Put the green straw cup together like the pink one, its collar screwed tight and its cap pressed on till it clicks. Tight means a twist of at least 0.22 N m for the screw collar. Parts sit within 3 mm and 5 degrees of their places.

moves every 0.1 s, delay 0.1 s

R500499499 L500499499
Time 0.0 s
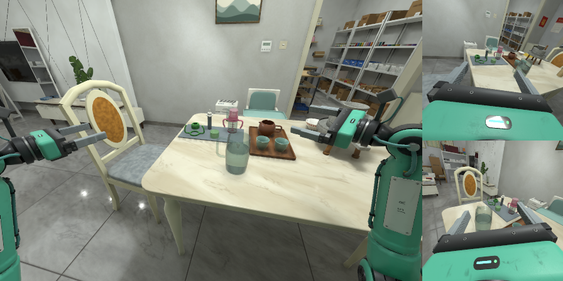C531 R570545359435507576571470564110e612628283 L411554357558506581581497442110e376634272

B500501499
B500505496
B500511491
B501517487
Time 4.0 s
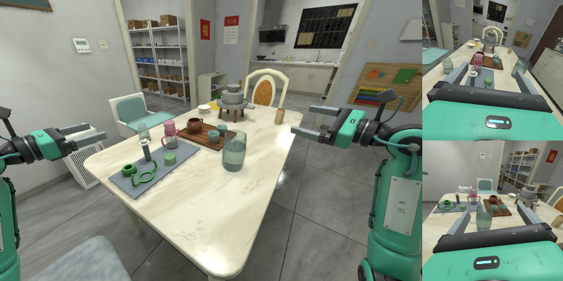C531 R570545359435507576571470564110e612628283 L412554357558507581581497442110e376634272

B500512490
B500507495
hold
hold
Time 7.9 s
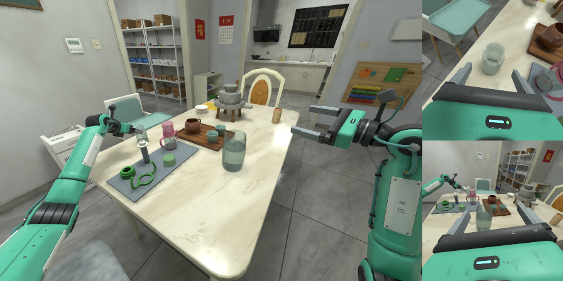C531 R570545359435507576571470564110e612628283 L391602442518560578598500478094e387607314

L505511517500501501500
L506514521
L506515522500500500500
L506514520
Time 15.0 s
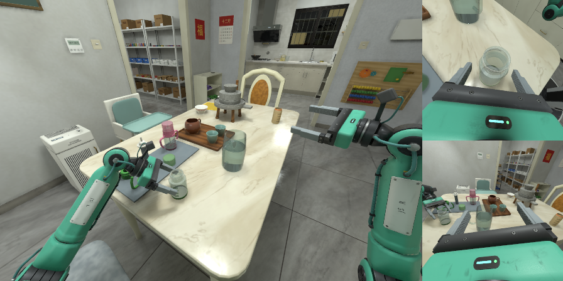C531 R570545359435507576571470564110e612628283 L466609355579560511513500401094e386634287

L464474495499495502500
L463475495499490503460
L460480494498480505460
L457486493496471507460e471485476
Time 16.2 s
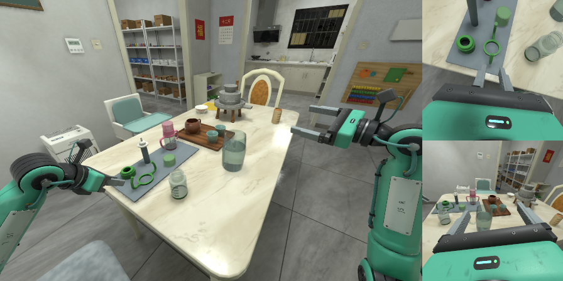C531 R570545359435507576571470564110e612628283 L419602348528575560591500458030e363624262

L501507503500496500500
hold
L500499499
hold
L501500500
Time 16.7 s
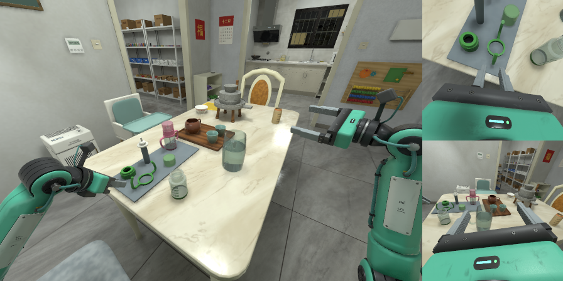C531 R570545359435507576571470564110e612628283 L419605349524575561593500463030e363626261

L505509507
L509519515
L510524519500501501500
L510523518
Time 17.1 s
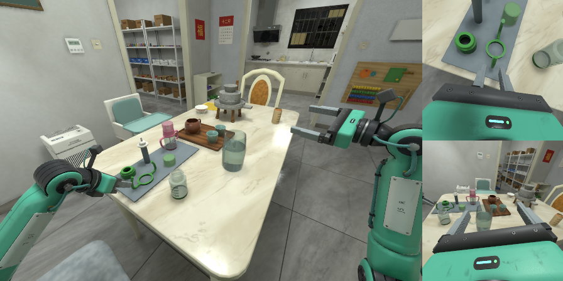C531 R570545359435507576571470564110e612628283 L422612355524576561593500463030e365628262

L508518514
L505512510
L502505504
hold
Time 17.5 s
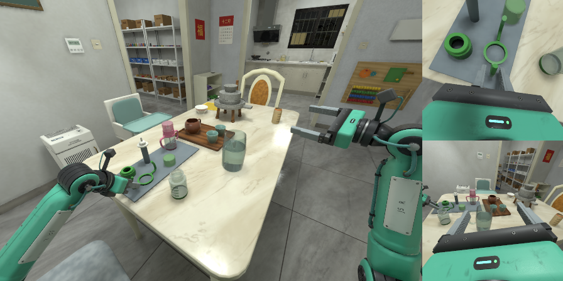C531 R570545359435507576571470564110e612628283 L424618360524576561593500462030e368630263

hold
L501499499500500500470
hold
hold
hold
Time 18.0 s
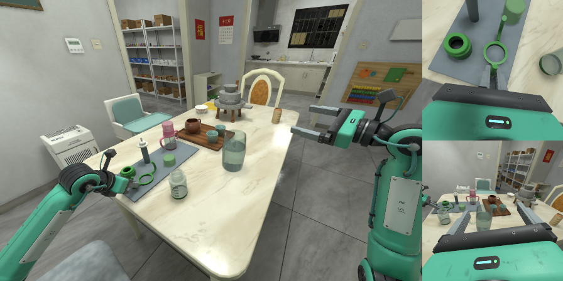C531 R570545359435507576571470564110e612628283 L424618360524576561593500463010e368630264

hold
L500499499
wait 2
R492501495495495505460 L500489499
R483503491490489510460 L501477499501502500500e499494513
R476504486483483515460 L505464500505510499500e497491515
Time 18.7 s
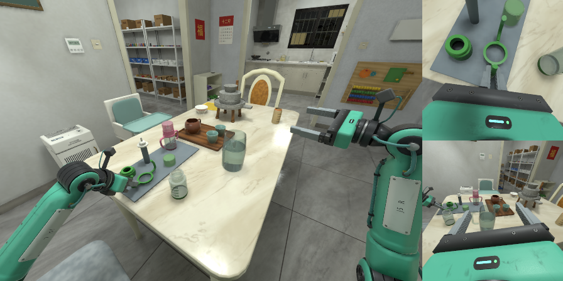C531 R567546358431507572569477569094e611628284 L424615360524576561593500462010e367629265

R473504482477480518460 L511456502509520499500e495488515
R474503478471478518473 L521450503514528499500e499490519
R477503474467478517500 L532449504519533498500
R479504474463480516500 L539455505523534497500
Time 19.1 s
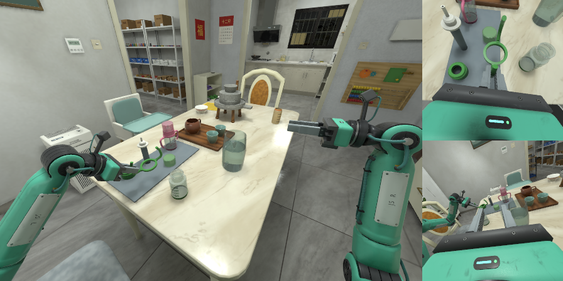C531 R556548350411508545545523586040e605628287 L431596361546565561575508435010e366624272

R479504476459481514500 L542463503525534497500
R478504481457484510500e492499506 L544470500526533496500e526516520
R477506487456488507500e492499506 L546477497528531496500e533522520
R476507491456492505500e495500503 L548483494530529494500e538525517
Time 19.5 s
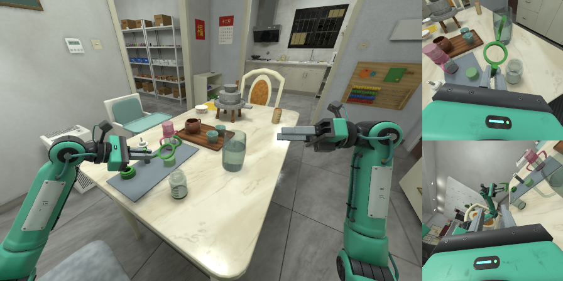C531 R546550341401508515516577561040e602628290 L449581362577540549537535414010e373627281

R475507494456495503500e497501501 L551485491531528493500e542525516
R473507495457499502500e498502499 L554484490531525492500e548523518
R471508497458503501500e498503498 L555483490530522491500e551519520
R469507499461506501500e497503498 L550482491526518491500e548513520
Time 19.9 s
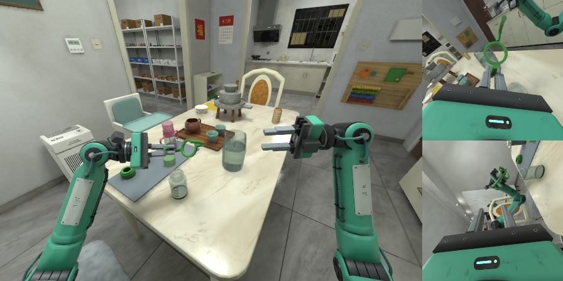C531 R534554339400509504509600501040e600628290 L472574359596512527511570429010e391637288

R469506500465508501500e495503500 L542481493520513493500e541506519
R476504501475507501500 L529485495513508495500
R485501501485505501500 L517490497508505497500
R493500500493502500500 L507494498504502498500
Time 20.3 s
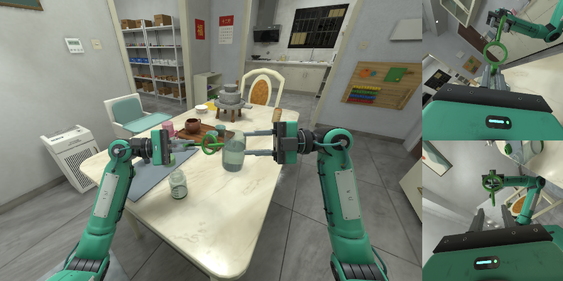C531 R522557340401510510505590457040e599630290 L488568357599497511508585448010e408641296

R498499499498501500500 L502497499
hold
hold
hold
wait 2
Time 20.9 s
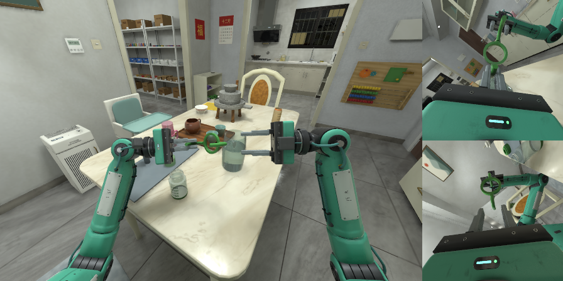C531 R521557340401510511504588453040e598630290 L489567356599496510509586450010e410641297

R500499498
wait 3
R488499499500498500500
R476500500500497499500
R470501501
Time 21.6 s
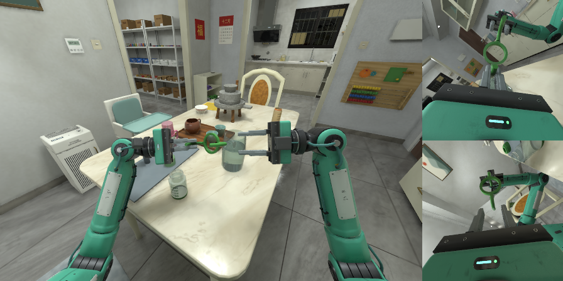C531 R518557340401510509505588453040e597630291 L489567357599496510509586450010e410641297

R472501501
R478501501e484502505
R485501500
R493501499
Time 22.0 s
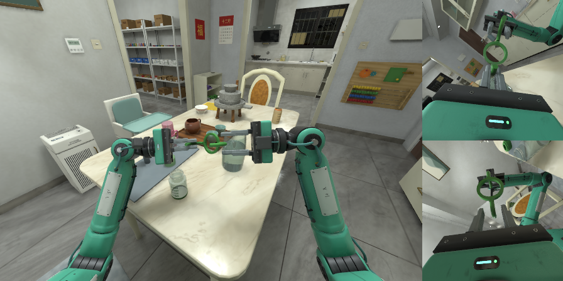C531 R507557341401511508506588453040e591629294 L489567356599496510509586450010e410641297

hold
R501499499
R500499499500499500460
hold
hold
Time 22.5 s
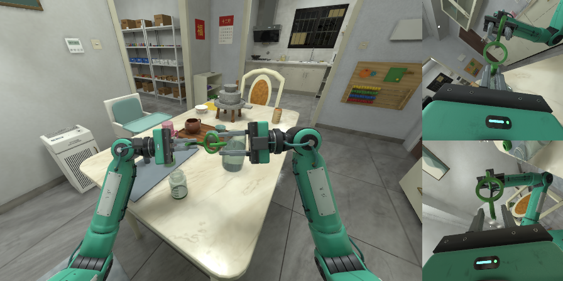C531 R506558341401511508506588453037e590629294 L489567356599496510509586450010e410641297

hold
hold
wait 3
L500499499500500500525
hold
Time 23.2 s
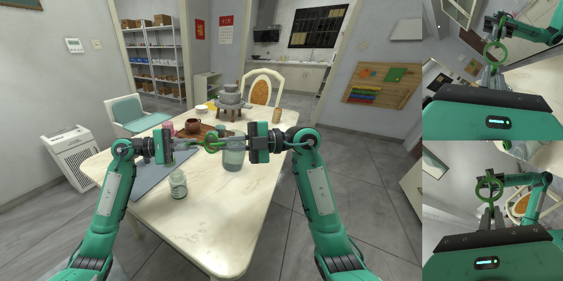C531 R506558341401511508506588453010e590629294 L489567356599496510509586450010e410641297

hold
hold
L495500498
L485500497
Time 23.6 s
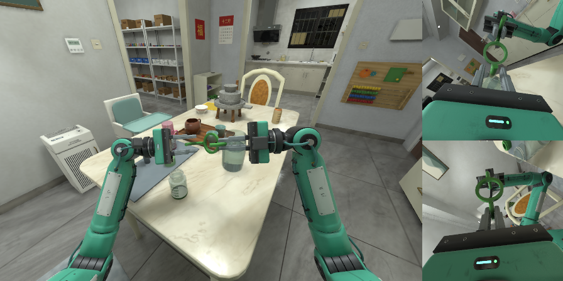C531 R506558341401511508506588453010e590629294 L489567356599496510509586450035e410641297

L475501497498500501500
L469501497495499503500
R496503499504502498500 L462502499488496506500
R489511498510506495500 L454503503479492510500
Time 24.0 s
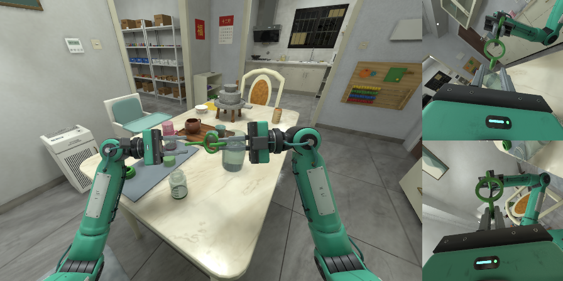C531 R506558341401511508506588453010e590629294 L479567356599498511507584447035e404640294

R480517495518510490500 L450504509473487512500e450472494
R473521493527513483500 L451503516470483513500e452465498
R470520492534511477500 L457502523469480512500e457460502
R470517490537507472500 L464501528470477511500e465458506
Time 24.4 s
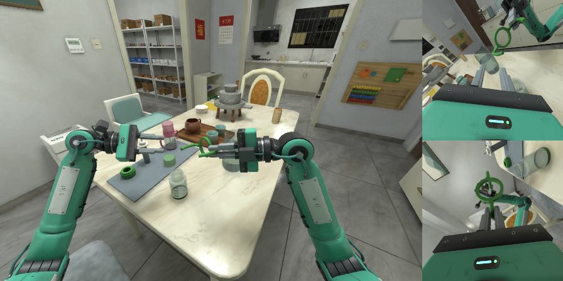C531 R496566339407524529520597483010e591628295 L456569361593525527509555417035e378624292

R471514489537502469500 L468501529472474510500e472460508
R473511488535495468500 L469501529474471508500e478463508
R476513486533488469500 L467501528477469506500e484467508
R478518485531482470500 L465501526479467505500e487470507
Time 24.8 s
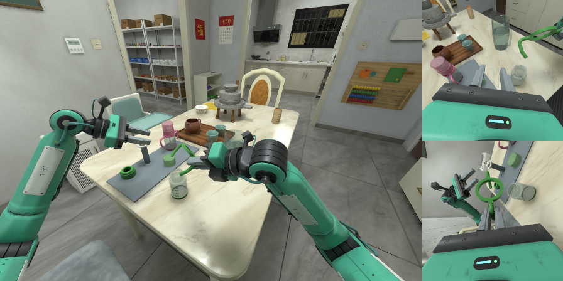C531 R485571335421541546556579527010e591617304 L443570373576549542534524409035e370611295

R483525487528475473500 L463503526482466504500e491475507
R488532492526470475500 L460506528485466503500e496480508
R493535499522468480500 L465511529488468502500
R498534506518468485500 L476516526492473502500
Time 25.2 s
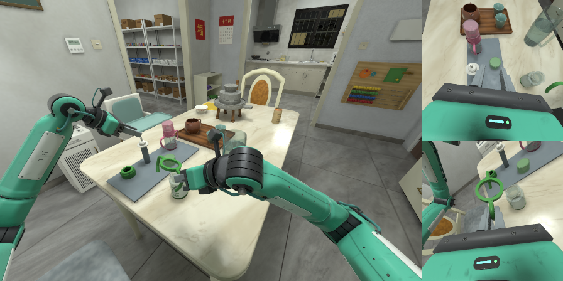C531 R476582330426554541561529573010e594604310 L426572385548567556574504433035e366599297

R502527510514473490500 L487517520495481501500
R504517509510481495500 L496513512498488501500
R503508506505489497500 L500508506499493501500
R502503502 L502503501500497500500
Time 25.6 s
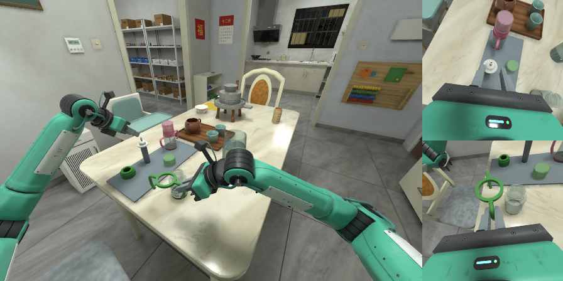C531 R476595334423560522529501596010e601601308 L419580395527574562591500459035e367599300

R500499499501499500500
hold
hold
R501499499
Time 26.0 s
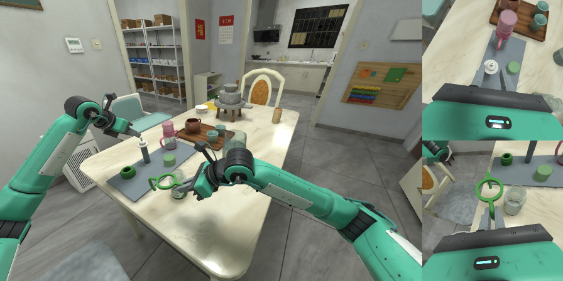C531 R476595335423560521526499596010e601601308 L419580395527574562592500461035e367599300

hold
hold
R501499499 L502498499
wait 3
R504501511509500496500 L502507505
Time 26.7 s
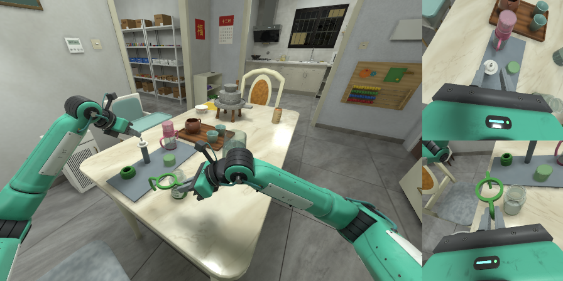C531 R476596335423560521527499596010e601601308 L419580395527574562592500461035e367599300

R507504523518500493500 L504515511
R508506528521500492500 L506518513
R508507527520500493500 L507516512
R507507522516501495500 L506512510
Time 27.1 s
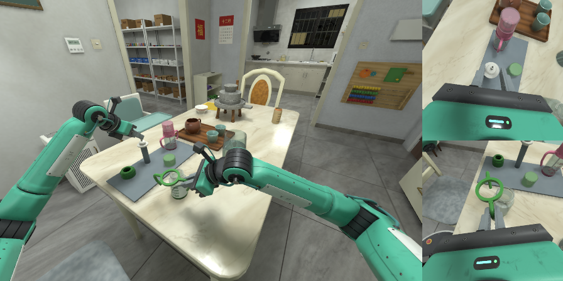C531 R478597343428561534525477594010e602598309 L420586399527574562592500461035e369601301

R506506517510501497500 L504508507
R505504513
R504501510500500500500 L501500500500500500472
R502501504493500502500e501496501
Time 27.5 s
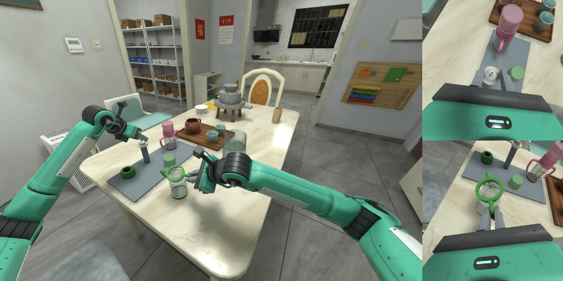C531 R480600351432558544524461589010e604598308 L422590403527574562592500461035e371603302

R501504500486500504500
R500506498481500506500 L501499499500500500497
R500506496479500506500
R500507496484500505500
